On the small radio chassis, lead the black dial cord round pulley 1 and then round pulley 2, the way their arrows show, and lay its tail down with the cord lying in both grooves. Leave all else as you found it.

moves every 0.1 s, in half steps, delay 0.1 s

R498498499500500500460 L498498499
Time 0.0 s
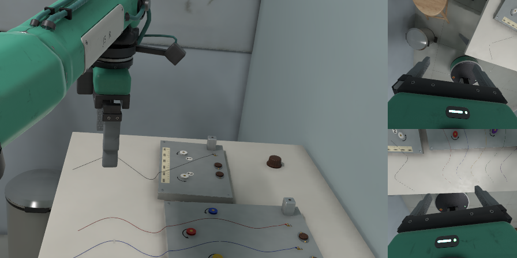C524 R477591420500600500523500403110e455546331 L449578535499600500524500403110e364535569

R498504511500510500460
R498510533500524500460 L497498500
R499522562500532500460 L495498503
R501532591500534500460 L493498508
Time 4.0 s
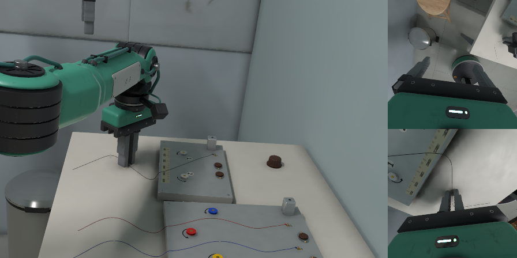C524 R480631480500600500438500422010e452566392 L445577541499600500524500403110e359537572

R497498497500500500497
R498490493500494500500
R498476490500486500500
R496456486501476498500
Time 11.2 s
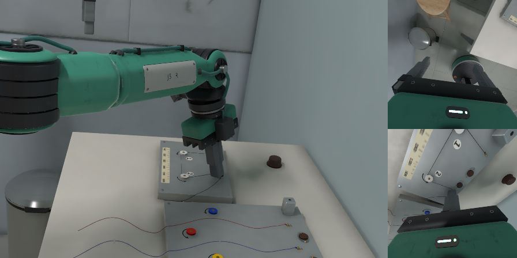C524 R526623465526597498563485576000e451560396 L445577541499600500524500403110e359537572

hold
hold
hold
hold
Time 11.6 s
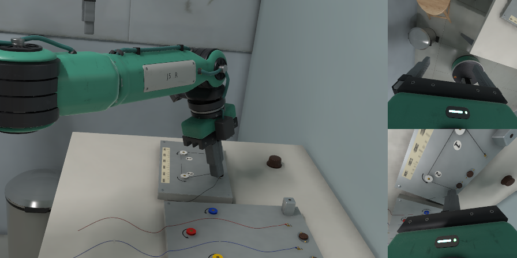C524 R526623465526597498562485577000e451560396 L445577541499600500524500403110e359537572

hold
hold
hold
hold
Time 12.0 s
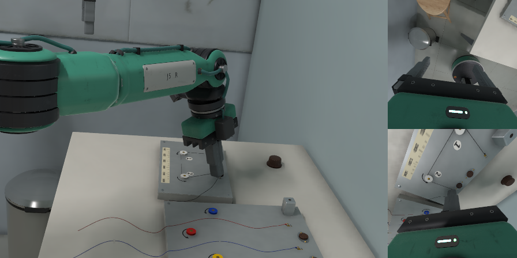C524 R526623465526597498562485577000e451560396 L445577541499600500524500403110e359537572

hold
hold
hold
hold
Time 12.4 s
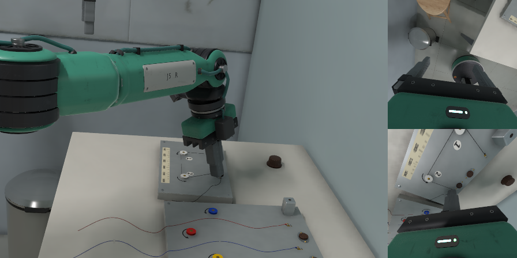C524 R526623465526597498562485577000e451560396 L445577541499600500524500403110e359537572

hold
hold
hold
hold
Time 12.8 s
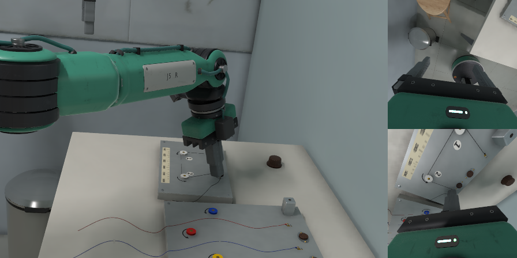C524 R526623465526597498562485577000e451560396 L445577541499600500524500403110e359537572

hold
hold
hold
hold
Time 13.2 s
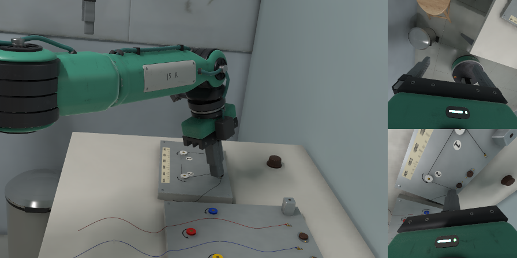C524 R526623465526597498562485577000e451560396 L445577541499600500524500403110e359537572

hold
hold
hold
R495500496
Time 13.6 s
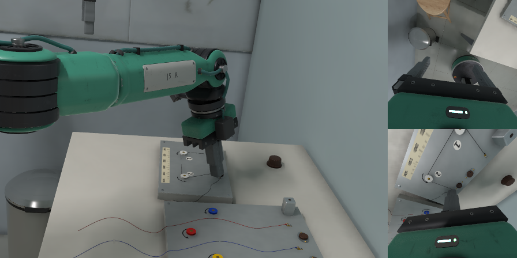C524 R526623465526597498562485577000e451560396 L445577541499600500524500403110e359537572

R494504495500500500518
hold
hold
hold
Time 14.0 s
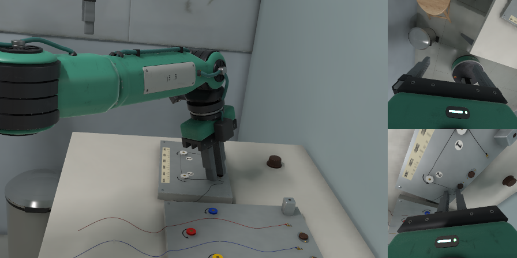C524 R525624465526597498562485577018e451561395 L445577541499600500524500403110e359537572

R494492498
R494474498
R492452493502500501500
R485426487502500510500
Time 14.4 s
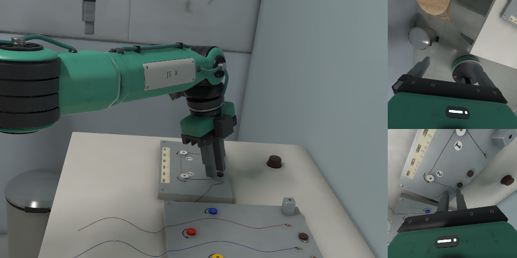C524 R525621465526597498562485577018e451560394 L445577541499600500524500403110e359537572

R473408477502500520500
R458404466500500524500e508450475
R447414460500500524500
R455438464502500525500
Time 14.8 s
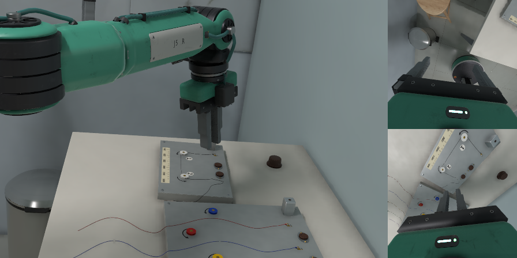C524 R519603460513599499564492577018e453551389 L445577541499600500524500403110e359537572

R465462473502500525500
R480486486
R492494493500500506500
R495498496
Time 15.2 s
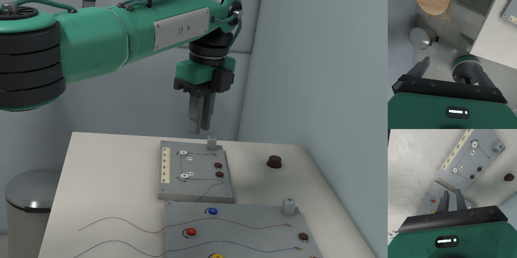C524 R513597456500600500564500577018e455547383 L445577541499600500524500403110e359537572

hold
hold
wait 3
R497500497
hold
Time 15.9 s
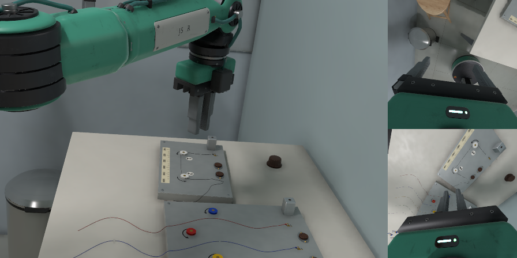C524 R513597456500600500564500577018e455547383 L445577541499600500524500403110e359537572

hold
hold
hold
hold
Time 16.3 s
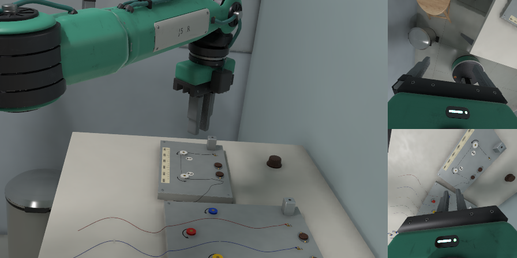C524 R513597456500600500564500577018e455547383 L445577541499600500524500403110e359537572

hold
hold
hold
hold
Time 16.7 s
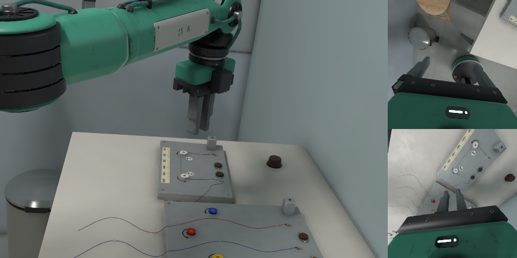C524 R513597456500600500564500577018e455547383 L445577541499600500524500403110e359537572

done
